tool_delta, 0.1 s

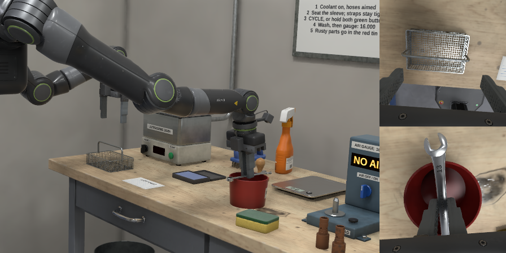R 180 418 1748, 12 99 10, 65 0 -76, 13. L -248 333 2137, 0 100 0, 65 0 -76, 110. Camera 510, 1 16 99, 100 -4 0

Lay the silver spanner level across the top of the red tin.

R499500501500500500488 L500500500
